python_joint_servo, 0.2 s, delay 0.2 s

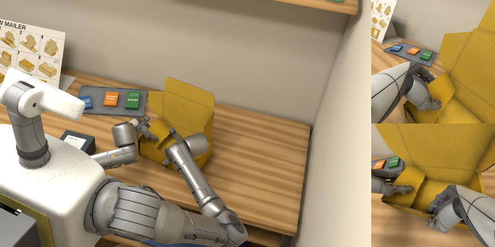R joints 35 31 -47 99 44 -64 75, 625 -45 832, -27 57 -78, 93 -4 -35, 20, tips 16 33 134, 25 68 136, 6 72 137, -11 65 130. L joints 25 12 -42 93 -19 -76 126, 694 62 866, 55 -45 -70, -56 -82 10, 58, tips 14 -23 136, 24 -93 139, 7 -101 136, -11 -107 131. Torso joints 767. Base. Camera -461 -587 2111, 68 30 -67, 45 -89 6
right.servo_j([0.604, 0.536, -0.818, 1.731, 0.767, -1.123, 1.309])
right.gripper.move(0.020)
right.move_thumb(0.016, 0.033, 0.134)
right.move_index(0.025, 0.068, 0.136)
right.move_middle(0.006, 0.072, 0.137)
right.move_ring(-0.011, 0.065, 0.130)
left.servo_j([0.443, 0.204, -0.739, 1.623, -0.327, -1.321, 2.194])
left.gripper.move(0.058)
left.move_thumb(0.014, -0.023, 0.136)
left.move_index(0.024, -0.093, 0.139)
left.move_middle(0.007, -0.101, 0.136)
left.move_ring(-0.011, -0.107, 0.131)
torso.move(0.767)
base.move(0.000, 0.000, 0.000)

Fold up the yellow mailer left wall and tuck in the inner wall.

right.servo_j([0.585, 0.528, -0.820, 1.707, 0.789, -1.108, 1.303])
right.gripper.move(0.018)
right.move_middle(0.006, 0.069, 0.136)
right.move_ring(-0.017, 0.089, 0.136)
left.servo_j([0.483, 0.218, -0.809, 1.599, -0.321, -1.432, 2.257])
left.gripper.move(0.054)
left.move_thumb(0.011, -0.028, 0.134)
left.move_index(0.024, -0.094, 0.139)
left.move_ring(-0.011, -0.106, 0.131)
torso.move(0.765)
